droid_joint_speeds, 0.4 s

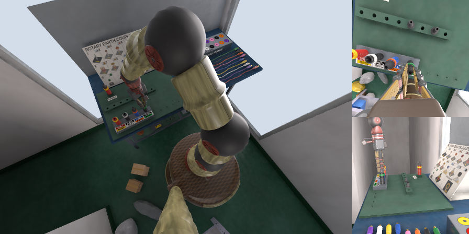R joints -16 7 31 104 -1 37 1, 510 140 996, 3 0 -100, 28 -96 1, 15. Torso joints 268. Camera 30 164 1736, 36 -20 -91, -48 -88 0

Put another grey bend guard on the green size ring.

[0.00, -0.01, 0.00, 0.01, 0.00, 0.00, 0.00, 0.93, 0.001]
